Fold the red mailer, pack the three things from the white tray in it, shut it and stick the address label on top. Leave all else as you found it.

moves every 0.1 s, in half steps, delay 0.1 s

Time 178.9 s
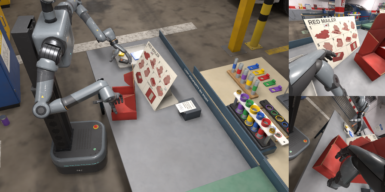C546 R452805523519598493506506600070t517503623i527590625m506590624r484590621e359765483 L450803635485582445401487507096t517524617i530384618m506384619r481383615e367722712

R494492460506532519500 L497498575522524499500t500499501i500503501m500501500
R493492463506532519500 L503500570520524495500t500499500i500500499m500499500
R496494464506532519500 L511502565521526493500i500499500m500499500
R497496467507532517500t500507500i500496500m500495500r500495500 L519504558520528491500
R500496472509532516500 L524504555517530490500
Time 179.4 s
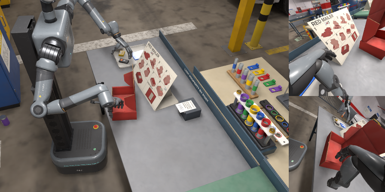C546 R450803513500600497534503594069t517504623i527589625m506589624r484589621e357764484 L452803654479592467405489528096t517523617i530384618m506383619r481383615e372708713

R501498477511532515500i500496500m500495500r500495500 L528504558516530488500m500501500
R504500482511532515500t500501500i500501500m500500501r500497500 L529504555516530488500
R503500485512532514500t500507500i500497500m500498500 L530506557515530487500
R507502487514532513500t499501500i500498500m500498500e498514517 L533508555513532486500
R507504492514532513500t500505500e497516520 L537512557511532487500
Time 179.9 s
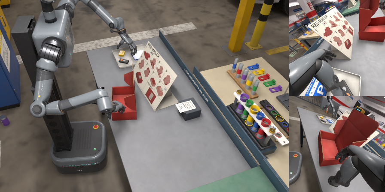C546 R450803509487599511561499579055t517512623i527584625m506584625r484584621e356767487 L460805670484598485415494552096t517523617i530384618m506384619r481383615e376709713

R509504495515532510500t500498500i500499500 L539514556511532487500
R510504497515532510500i500499500 L541514557508534486500
R507506496515532510500 L543516556507534487500
R507506496515532510500 L545518555505534488500
R507506496516532512500 L548518556504534486500
